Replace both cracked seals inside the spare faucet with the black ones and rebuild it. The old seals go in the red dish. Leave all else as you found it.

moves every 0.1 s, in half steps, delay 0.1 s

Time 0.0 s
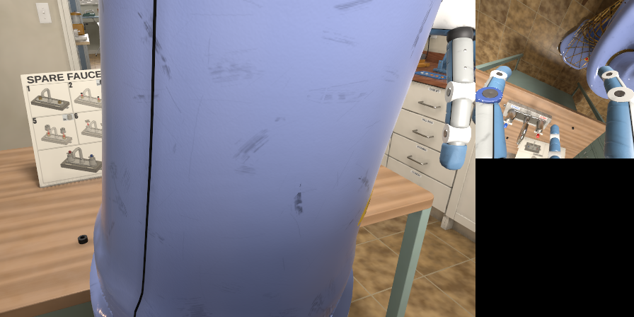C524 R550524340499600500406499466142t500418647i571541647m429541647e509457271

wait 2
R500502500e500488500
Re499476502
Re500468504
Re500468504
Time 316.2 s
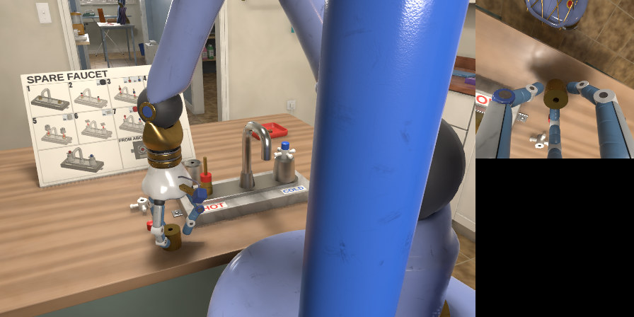C524 R470597395499600500405500470040t500472647i525515646m476514647e509466375

Rt500505500i496498500m505497500
Rt500505500i500499500m501499499
Rt500502499i497498499m504498498
Rt500507497i491494496m511494495
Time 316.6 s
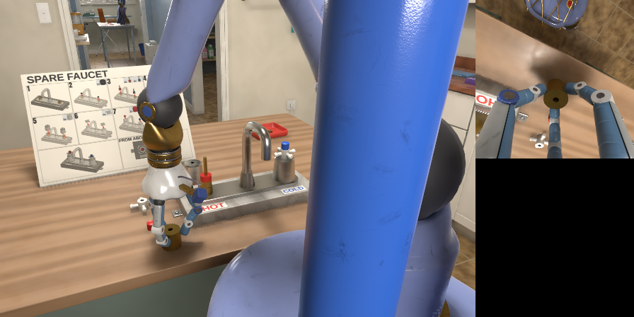C524 R470597396499600500405500470035t500476647i524514647m478513647e509466375

Rt500511495i484491493m517490492
Rt500513494i483490492m518489491
Rt500511495i485493494m515491493
Rt500509497i488494496m512493495
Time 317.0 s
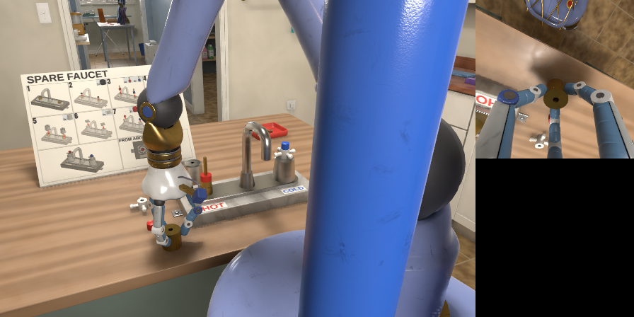C524 R470597395499600500405500470032t500477646i523513646m479512647e509466375

Ri488494495
hold
R500498500t500509496
R500488500
R500474500
R501456503500496500500
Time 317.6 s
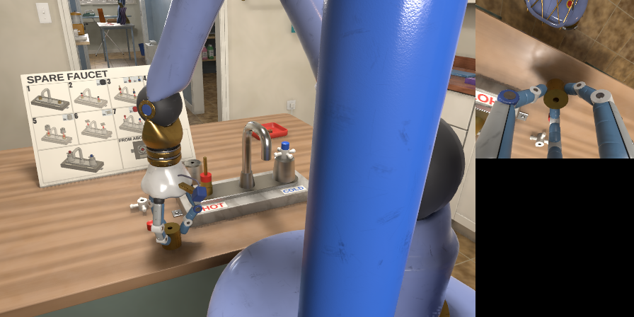C524 R470595396499600500405500470032t500477646i523513646m479512647e510465374

R503440506500492500500
R508426518498490499500t500510496i486494494m514492494
R514416533499488497500t500511495i484493493m515491492
R521414550501488498500t500512495i483492492m517490492
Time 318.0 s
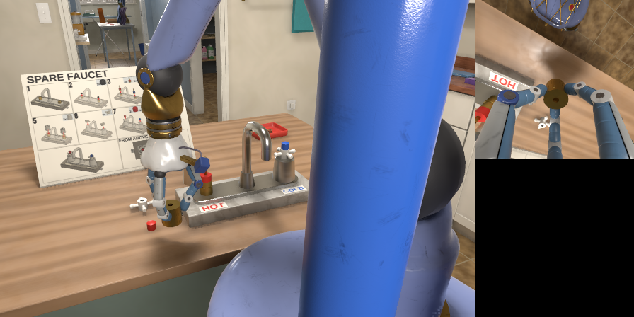C524 R471580399500600500407500463032t500477646i522513646m479512647e519458369

R528418562500490500500i483491492
R533428574498490499500
R534438581498490499500
R534454581501490498500
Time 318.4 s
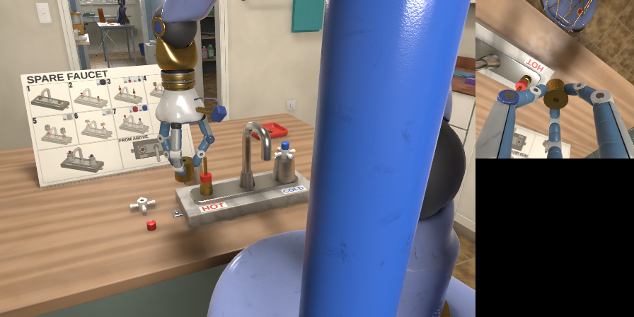C524 R478564414500600499410500456032t500478646i522513646m479512647e527456369

R532468576501490498500
R528484562501490498500
R521498550500490500500
R514508530502490501500
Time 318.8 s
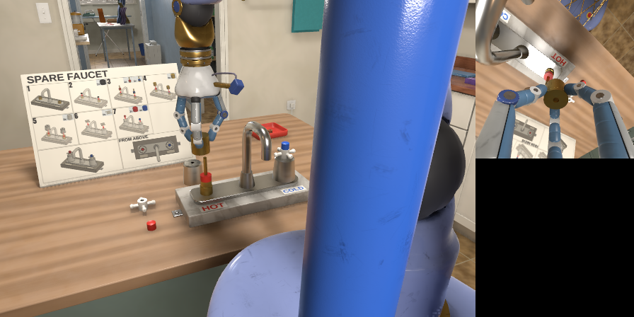C524 R483560428500600499414500449032t500478646i522513646m479512647e529459374

R506510514502492501500
R501506503501494498500
hold
hold
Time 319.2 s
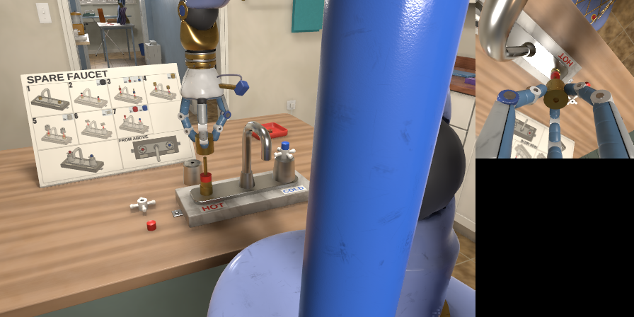C524 R484562430501600500417501445032t500478646i522513646m479512647e529460376

hold
hold
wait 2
R502512501501500503500
R502528501
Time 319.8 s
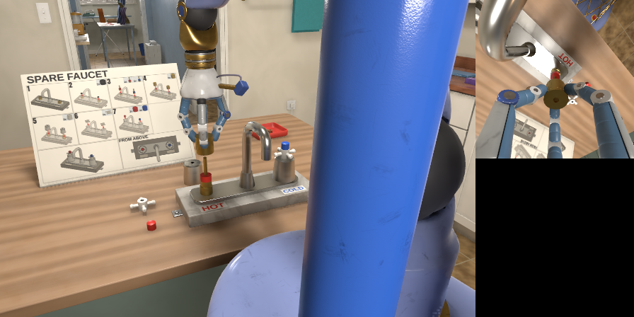C524 R484563430500600500416500445032t500478646i522513646m479512647e530460376

R503538504498500504500
R501540503
R502530501
R502520501501500503500
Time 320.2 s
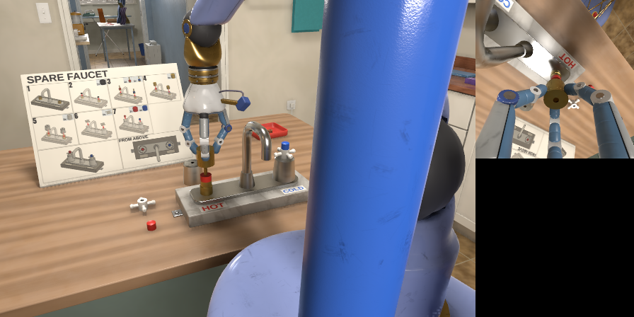C524 R484571430499600499416498445032t500478646i522513646m479512647e529462380

hold
hold
hold
R498500499
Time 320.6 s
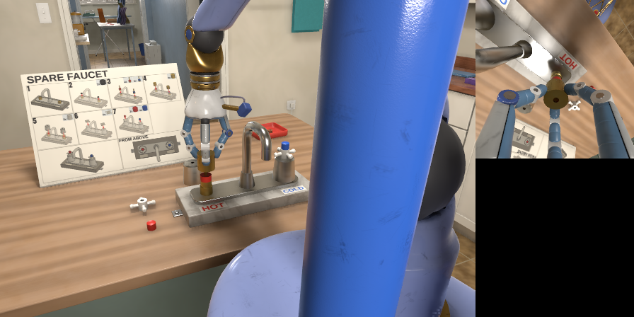C524 R484572431497600499416498445032t500478646i522513646m479512647e529463380

hold
R500504500
R500506500
R500508500
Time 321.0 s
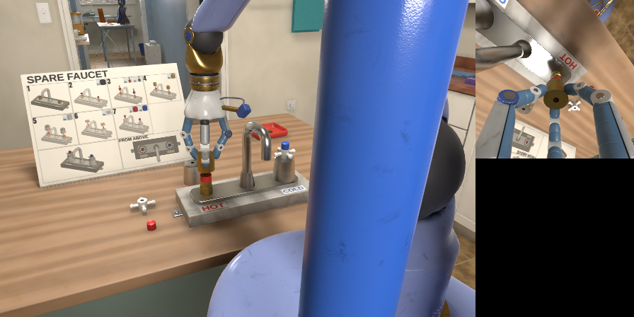C524 R484573431498600499416498445032t500478646i522513646m479512647e529463381

R500508500
R501510498
R501510498
R500508500
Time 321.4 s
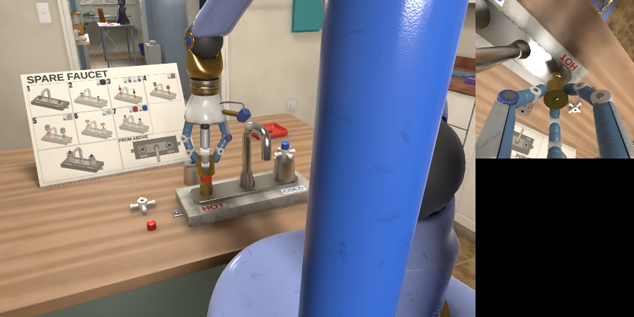C524 R484576430497600499416498445032t500478646i522513646m479512647e529464382

R500508500
R500508500
R500510500
R500510500
